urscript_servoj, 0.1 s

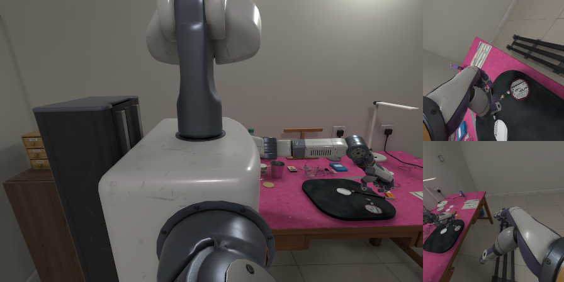R joints 56 40 -34 129 -123 80 -92, 508 -66 305, 10 74 -67, 99 -11 2, 96, tips 15 -12 123, 21 106 124, 4 106 125, -13 107 122, -28 104 102. L joints 58 48 -52 75 50 -60 3, 701 385 73, 8 23 -97, -97 26 -2, 9, tips 18 -30 107, 18 -64 108, 6 -44 75, -10 -40 66, -22 -39 59. Torso joints 605. Base. Camera 70 -315 533, -1 95 -32, 100 0 -3
servoj([0.9743, 0.7068, -0.5862, 2.2442, -2.1542, 1.3882, -1.5985]) # right
rq_move(0) # right
set_thumb([0.015, -0.012, 0.123]) # right
set_index([0.021, 0.106, 0.124]) # right
set_middle([0.004, 0.106, 0.125]) # right
set_ring([-0.013, 0.107, 0.122]) # right
set_little([-0.028, 0.104, 0.102]) # right
servoj([1.0133, 0.8323, -0.9043, 1.3094, 0.8793, -1.0410, 0.0476]) # left
rq_move(231) # left
set_thumb([0.018, -0.030, 0.107]) # left
set_index([0.018, -0.064, 0.108]) # left
set_middle([0.006, -0.044, 0.075]) # left
set_ring([-0.010, -0.040, 0.066]) # left
set_little([-0.022, -0.039, 0.059]) # left
set_torso([0.605])
set_base([0.000, 0.000, 0.0000])

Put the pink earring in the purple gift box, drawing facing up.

servoj([1.0062, 0.8327, -0.9041, 1.3049, 0.8776, -1.0311, 0.0477]) # left
set_index([0.017, -0.064, 0.108]) # left
set_middle([0.006, -0.043, 0.075]) # left
set_little([-0.021, -0.039, 0.060]) # left
